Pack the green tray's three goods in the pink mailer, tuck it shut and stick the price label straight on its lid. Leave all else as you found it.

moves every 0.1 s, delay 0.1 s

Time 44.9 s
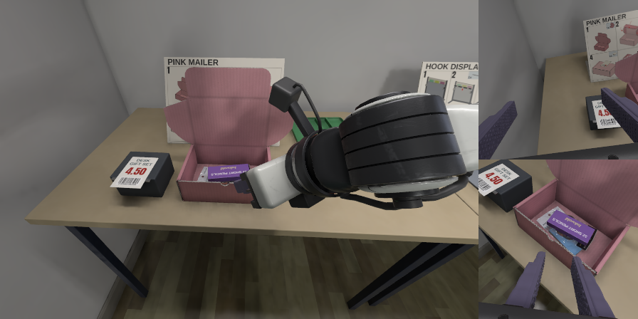C540 R504573318466574557586500552039e602526288 L400519308495550587600507501128e361543225 E500540

hold
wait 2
Re500500500 Le500502505
hold
Le500502504
hold
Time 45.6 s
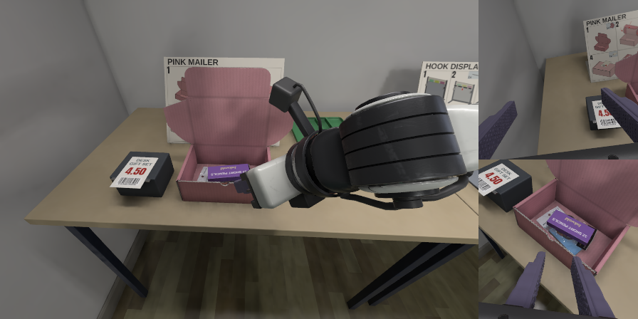C540 R504573318466574557586500552039e602526288 L400519308495550587600507501128e361543227 E500540

Le500503506
hold
Le501502509
hold
Le501502508
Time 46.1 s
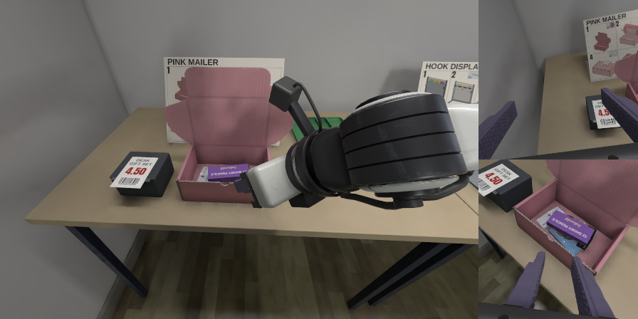C540 R504573318466574557586500552039e602526288 L400519308495550587600507501128e361545229 E500540

Le501504510
Le501505511
Le502504513
Le502505514
Le503504515
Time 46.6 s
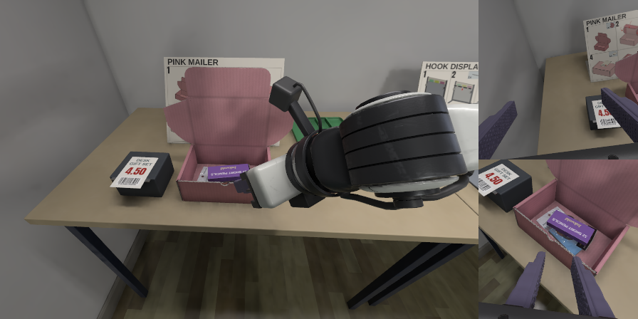C540 R504573318466574557586500552039e602526288 L400519308495550587600507501128e362547235 E500540

hold
hold
hold
L505510508497507500460e502509504
L510519515494515500460e503517504
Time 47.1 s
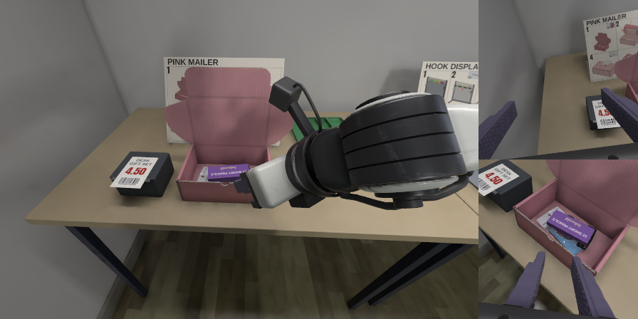C540 R504573318466574557586500552039e602526288 L400519308496550586600507500128e363548239 E500540

L511522518494517500460e503516500
L512521518494517501500
L514522519494517501460
L515522522494517502460
L516520525494517503460
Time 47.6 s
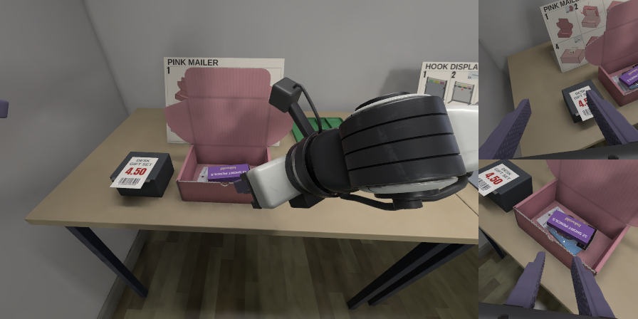C540 R504573318466574557586500552039e602526288 L408533320525562575593506464063e364555240 E500540

R503500502500499500496 L517519526495517503472e498486502
R516499513499494499500 L518519528496517504500e503494518
R530499526497488497500 L519519530496517505500e511504538
R537498532497485497500 L521518531496516505500
R537498532497485497500 L520518530496516505500
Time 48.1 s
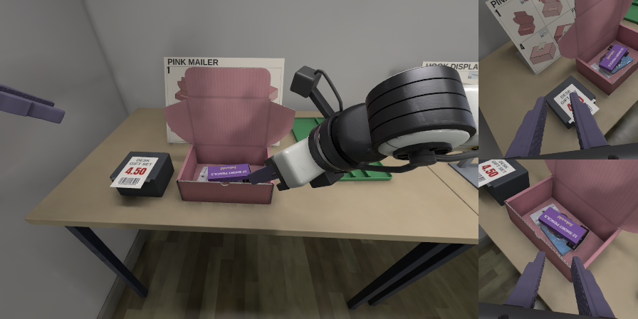C540 R513572325461577551579499562035e611528282 L417543334540570559578508438035e366552249 E500540

R537498531498485496500 L518519530496517505500
R537498531498485496500 L518519530495517505500
R538498531497485497500 L519519530495516505500
R538498531497485497500 L519519530496516505500
R537499531498485496500 L518519529496517505500e525486531
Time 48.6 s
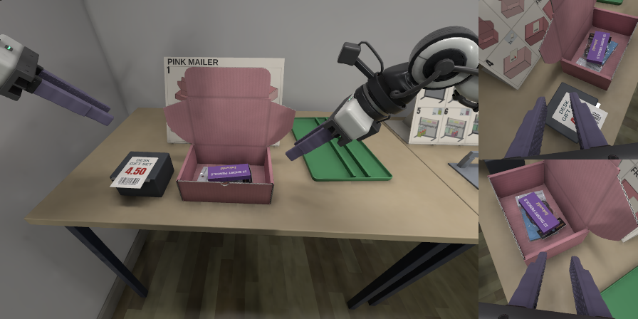C540 R533571342453582534558500581035e620533272 L428553350549579537553507415035e379553272 E500540

R534498531498485496500 L518519529496517506500e525479528
R524497532498485495500 L517518530496516506500
R513496532499485495500 L516518530496515505500
R502495528499487496500 L513516525497513504500
R495494523500489496500 L511512520498510503500
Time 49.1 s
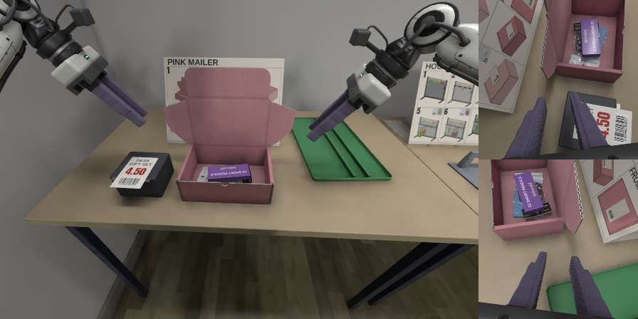C540 R546569360452586514531501595035e608532285 L438565367549586511520501402035e401541292 E500540

R491494521501490496500 L509510518499509503500
R493497515500494497500 L506508513499507503500
R497499507500498498500
hold
hold
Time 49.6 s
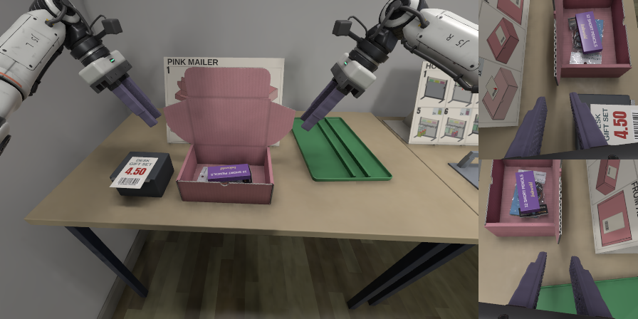C540 R544568367454588509520501598035e596529292 L441568372547588504510499401035e414532298 E500540

R499501501 L501501501
R492503501500498500500 L509503500500502500500
R484505500500496500500 L516504499500504500500
R480506500500496500500 L519506499500504500500
R480506500500496500500 L519506499500504500500
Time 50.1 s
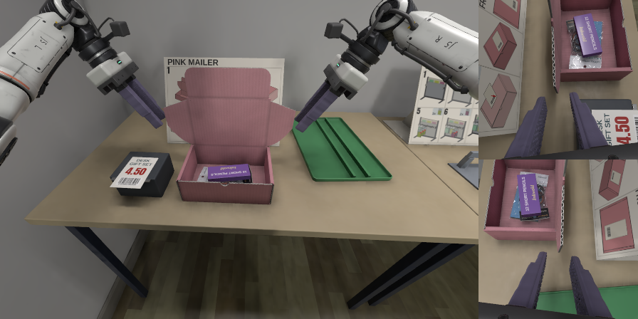C540 R538569367454588507516500599035e593530294 L447569372547588503506500400035e416534299 E500540

R480505500500495500500 L520506498500504500500
R482505500500495500500 L519505498500504500500
R489504500 L511503499500503500500
hold
hold
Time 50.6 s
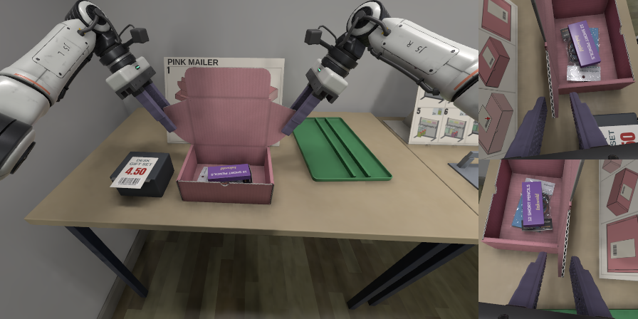C540 R531572367454589505510500599035e588531296 L454572371547588500500500400035e419535300 E500540

R500499500500500500464 L499500500500500500465
hold
L500500501
hold
hold
hold
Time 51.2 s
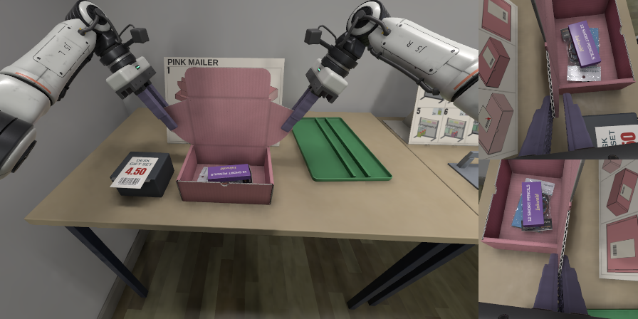C540 R531571367454589505510500599002e588530296 L454572371547588500500500400005e419535300 E500540

R500500500500501500500 L500500500500498500500
R499500498500508500500 L500500497500492500500
R499500495501514500500 L500500494500486500500
R498500493501517500500 L501500492500483500500
R498500493500518500500 L502500492500483500500
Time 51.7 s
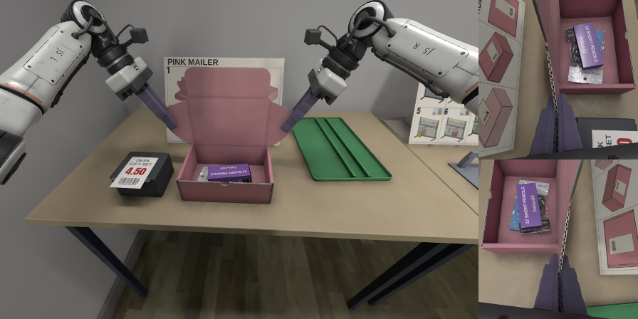C540 R530571366455588512524499597002e596531293 L454572369546588507515500401002e409543296 E500540

R498500493499517501500 L502500493499483500500
R497500493499517501500e513493491 L503500493499483499500
R496500494500518501500e511492492 L503500493499482499500
R496500494500518500500 L504500493500482500500
R496500494499517500500 L504500494499483500500
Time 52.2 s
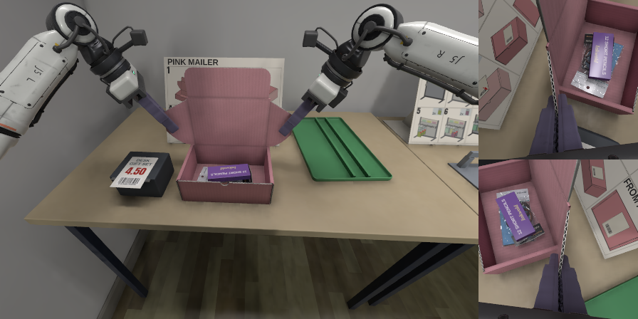C540 R529571362460588525552499585002e602529288 L455572366542588521543501410002e401549292 E500540

R496500494499517500500 L504499494499483500500
R495500495499517500500 L505500495499483500500
R495500496500517500500 L505500495500483500500e499507498
R494500496500517500500 L505500495500483500500
R494500496500518500500 L505500495500483500500
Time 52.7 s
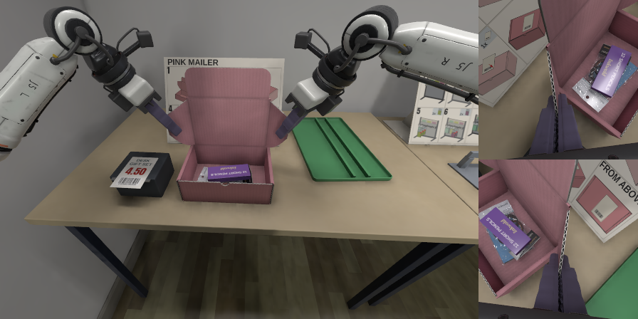C540 R526571359470588537577500563002e603525287 L457572363533588533570500429002e398553289 E500540

R494500496499518500500 L506500496499483500500
R494500496499517500500 L506500496499483500500
R494500497500517500500 L506500497500483500500
R493500497500517500500 L506500497500483500500
R493501497502517500500 L506500496502483499500
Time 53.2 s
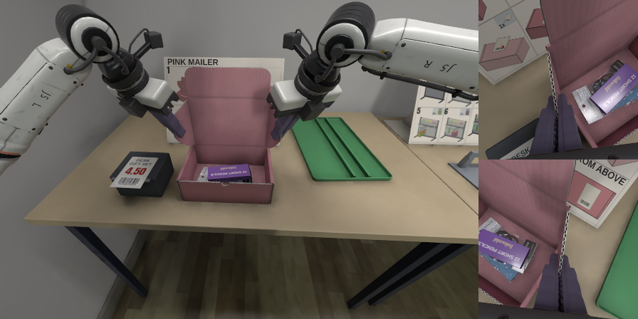C540 R523571357484588544594500534002e598521289 L461572361521588542590500456002e400554291 E500540

R493502497504517500500 L507501496504483499500
R494502496505516500500 L507502495505484499500
R494503495506514501500 L506503495506485498500
R494505495508513501500e489494503 L505504495508487498500e500503499
R495505495509512501500 L504505495509489498500e495500497
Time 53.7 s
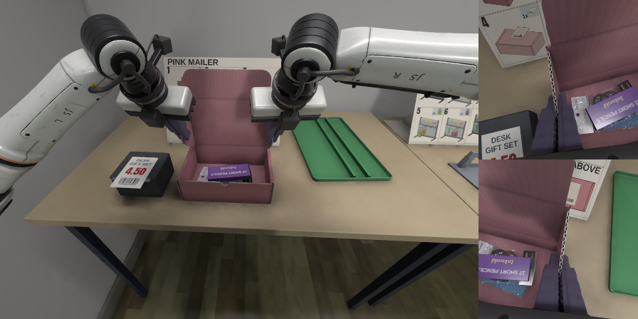C540 R519572355498584554600499504002e591518292 L464572358507584554599501486002e403555292 E500540

R496506495510509501500 L503505494510491498500e494503496
R497507495512507501500 L502506494512493498500
R498508494514505500500 L501508494514496498500
R499509493515502499500 L500509494515498499500
R500510494515500499500 L500510494515499499500
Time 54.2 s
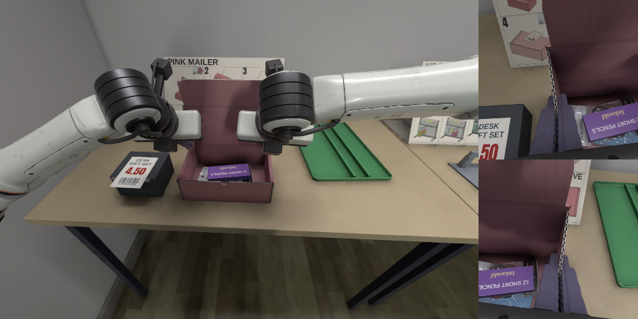C540 R517575353507570571599503488002e586518294 L465576355500570572600498502002e399559289 E500540

R500510495514500499500 L500510494514501500500
R501509495513499498500 L499508495513502500500e486510485
R501508496511498497500 L501506496512503501500e484490491
R501506498508498498500 L507504497509504501500e485461502
R501505498506498498500 L505503498507504501500e490437508
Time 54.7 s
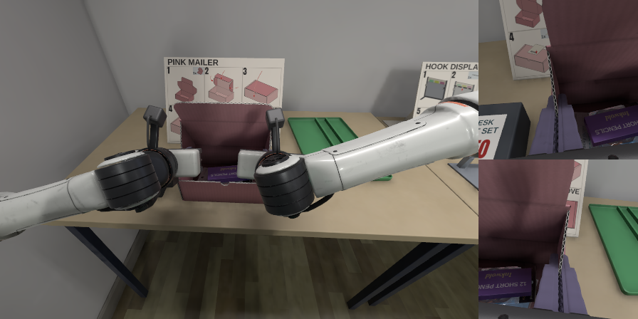C540 R518580350507548587600503491002e584523296 L465580352502548588600498499002e392564282 E500540

R499504498504497498500 L497503498504502501500e494442505
L495502499
hold
hold
hold
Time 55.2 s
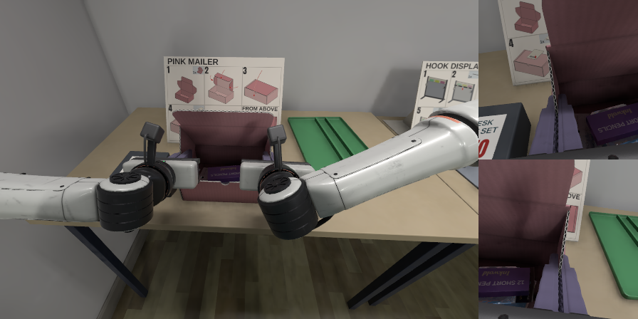C540 R518581349505542590600501494002e583524297 L465581352504542591600499496002e388543284 E500540

R500500501500500500512
hold
hold
hold
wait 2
R499500493498500500500
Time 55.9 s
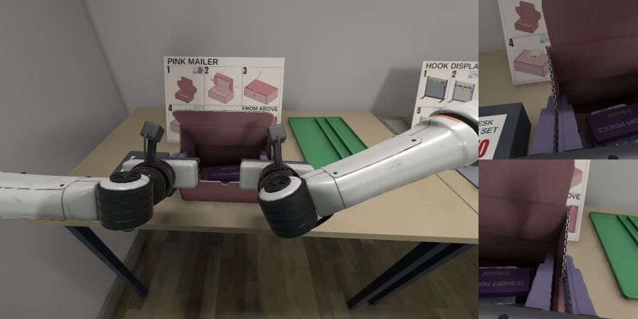C540 R518581349505542590600501494014e583524297 L465581352504542591600499496002e388543284 E500540

R498501479493499499500e500493499
R498499468489498499500e503487496
R498496463485498500500e508486494
R497493467485495500500e514487491
R496487478489490500500
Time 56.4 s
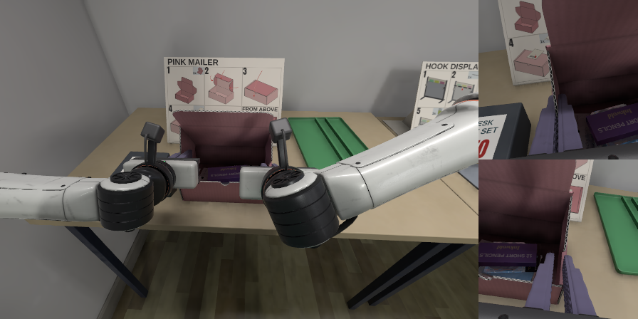C540 R517581335502558581600500497014e585520295 L465582352504542590600499496002e388543284 E500540

R494483488493485499500
R494481493496483499500
R494480494497482500500
R493480494497482500500
R493479495497482499500
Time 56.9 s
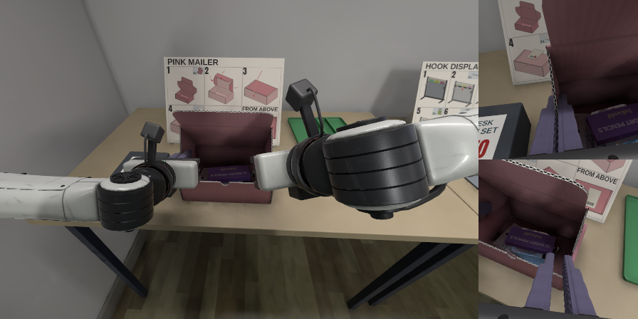C540 R514571329481566572596500526014e599515286 L465581352504542590600499496002e388543284 E500540

R492479496497481499500
R489477497497481499486e516496484
R485476499498482499500e508494490
R482474502499481499500
R481473503499481499500
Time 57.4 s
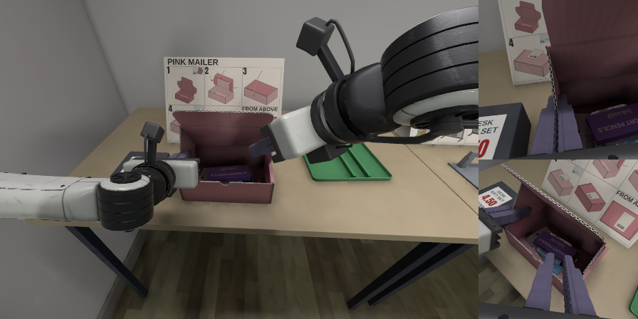C540 R506557328457571556579499561014e609513277 L465582352504542591600499496002e388543284 E500540

R480471503499481499500
R479471503499481499500
R479473504499481499500
R480475505499482499500
R481479510499482499500
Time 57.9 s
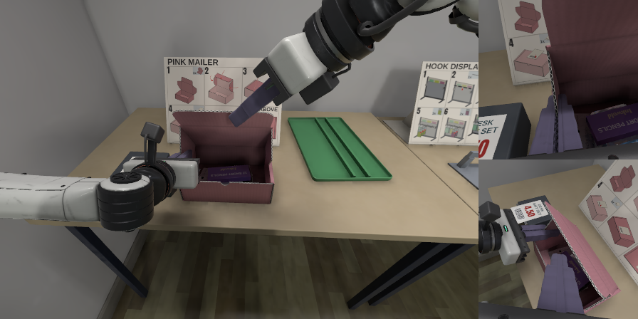C540 R495541330442573536553500585000e603512282 L465582352504542591600499496002e388543284 E500540

R483487518500481499500
R484496524500481499500
R486503528500482499500
R489509524501484499500
R494516513501486500500
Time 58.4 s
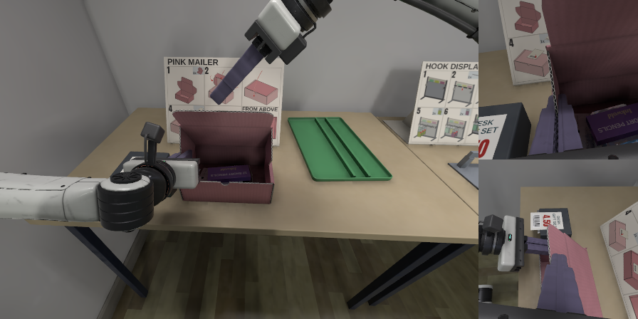C540 R488539340435575516524501597000e591516291 L465582352504542591600499496002e388543284 E500540

R498518501501490501500
R499516493
R499513488
R499515486500500499500
R499518486
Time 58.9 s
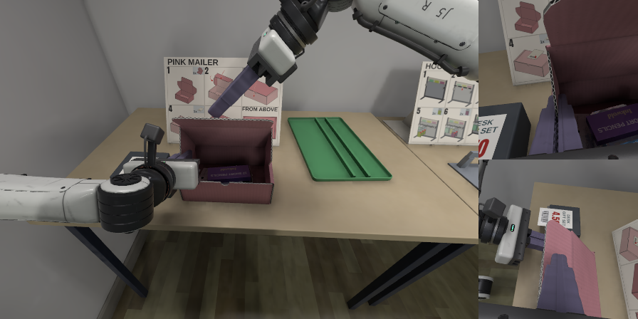C540 R486547339433574509513499599000e590522294 L465582352504542591600499496002e388543284 E500540

R499522486e509505497
R500524488
R500523490
R500522494
R500521498
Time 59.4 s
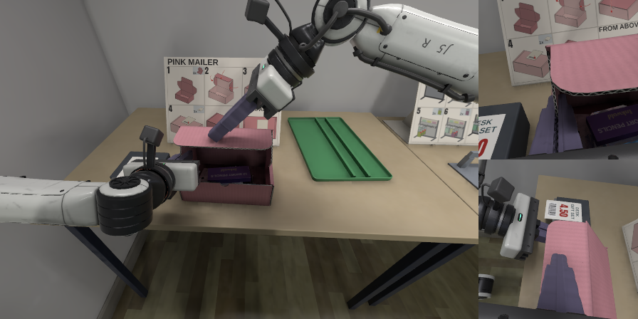C540 R486558334433574510513499599000e595527292 L465582352505541591600499495002e388544283 E500540

R500519499
hold
R500502499
R500490498
R500481500
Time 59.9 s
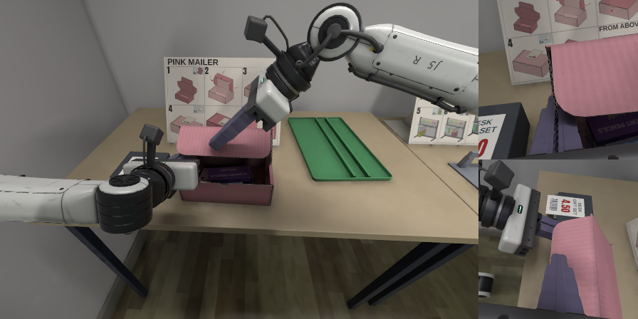C540 R486561333433574509512499599000e595528292 L465582352505542591600498495002e388544283 E500540

R501477505
R501481507 L500500500
R500490504
R500497501
hold
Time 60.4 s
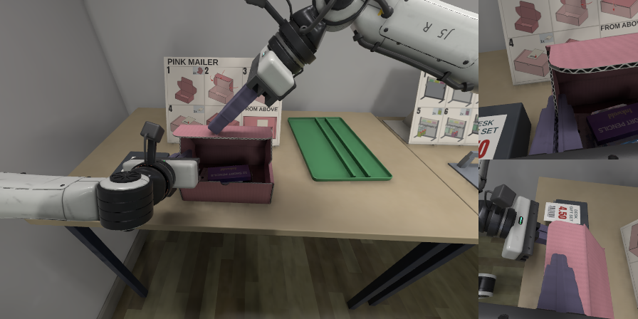C540 R486552335434575508512500599000e593524293 L465581352504542590600499496002e388543284 E500540

hold
L500500500500500500512
hold
hold
hold
hold
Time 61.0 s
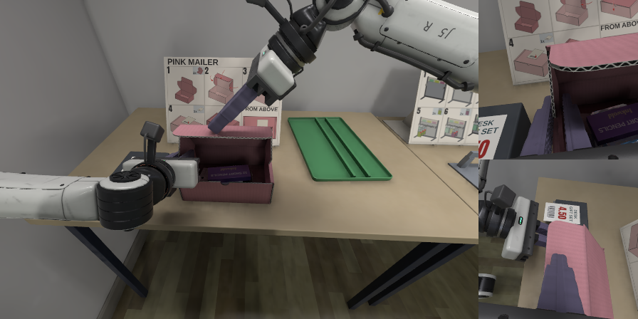C540 R486552335434574508512500599000e593524293 L465581352504543590600499496014e388543283 E500540

L500501489497500500500
L499501475492501501500e496491497
Re500500500 L498498466488502501500e493484494
L498496463484502501500e493480493
L489495471483505502500e482482481
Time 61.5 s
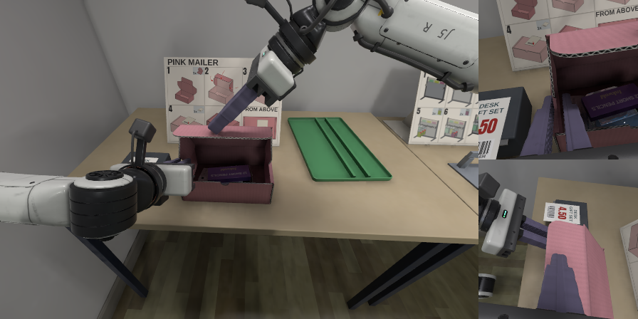C540 R486552335434574508512500599000e593524293 L464581339505557582600499494014e386538281 E500540

L479494484484509502500
L473493495485511500500
L472490501487513499500
R499503497 L476487508490514498500
R499507493 L481484515493515497516
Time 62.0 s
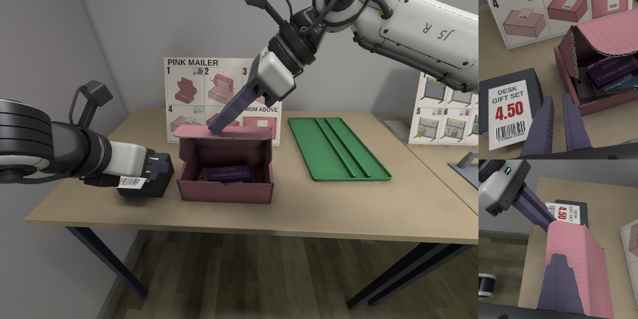C540 R486553335434574508512500599000e593524293 L451576336520576562596496473014e370534261 E500540

R500512490 L485483520495517495500
R500515488 L489481524496517494500
R499517487 L495480528496516494500
R499518487 L503481532496516493540
R500519488 L511482537496515492540
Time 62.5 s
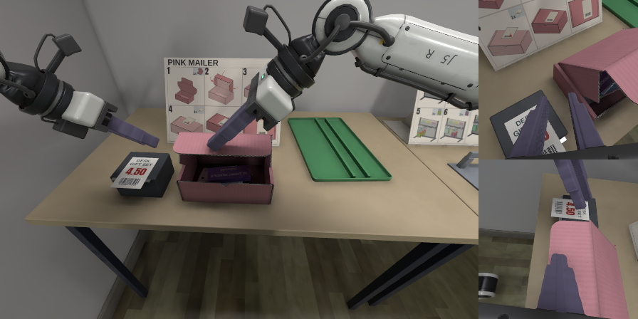C540 R485560329434574509512500599000e596527292 L446567348543577547584484449041e370534260 E500540

R500518489 L517483541496514492540
R500516491 L524485538496512493540
R500513492 L529490531495510493537
R500508495 L536495521495509495500
L544500512495508497500
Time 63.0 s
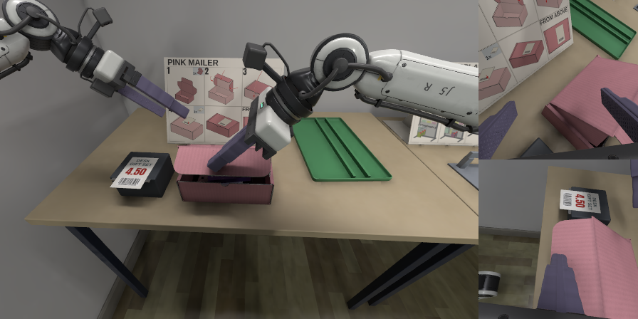C540 R485568324434574509512500599000e599530291 L459559367564573526566466432127e386533281 E500540

L549504505495506498500e535496524
Re500497500 L551506501495506498500e534498519
L552506500496506498500e536500519
L553506499495506498500
L537505499497504498500
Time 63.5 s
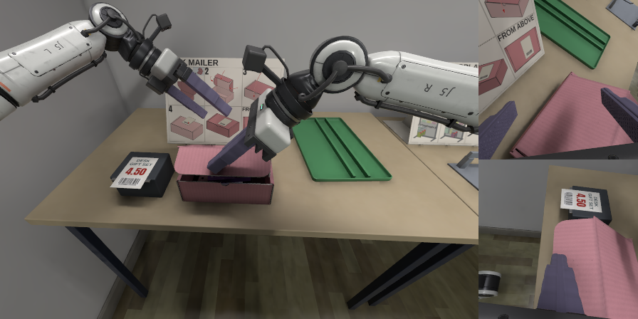C540 R485568323434574508512500599000e599530290 L490562368570571508553456428127e412532297 E500540

L515502500499501499500
hold
hold
L505511495499502500500
L510523489497504500500
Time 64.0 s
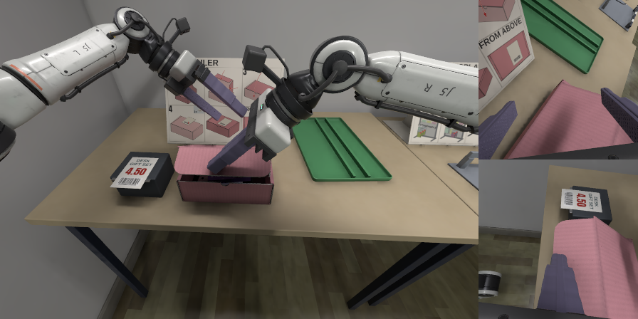C540 R485568323434574508512500599000e599530290 L494563368570571506552454428127e415532298 E500540

R500501500 L512527488496504500500
L511525489497504500500
L509522490498503500500
L506519492
L503515494499501500500
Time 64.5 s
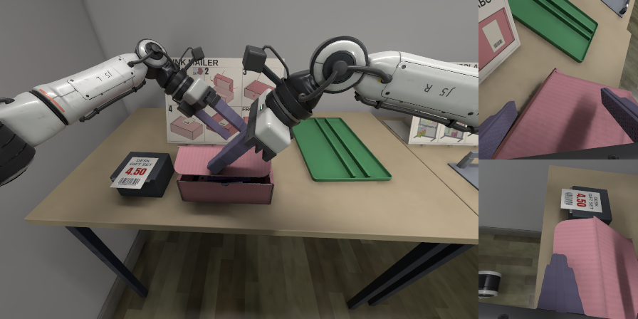C540 R485568323434574508512500599000e599530290 L500577362570571497547451427127e415540299 E500540

R501500498 L502513495
R505498491 L502507498
R510495483
R510499482 L501501499500500500500
R507507487
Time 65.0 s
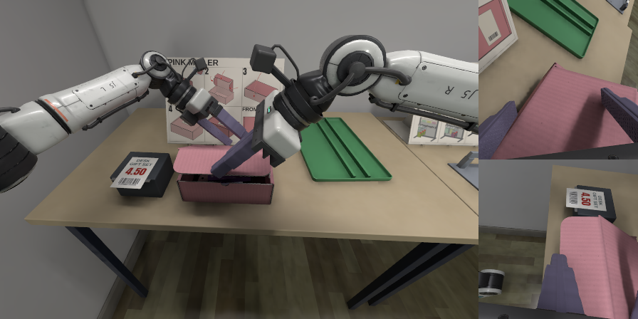C540 R489568318434574509512499599000e603529288 L501580361571571496546450427127e415541299 E500540

R503516495
R501519503
R500521507
R500521509 L499502499
R500519510
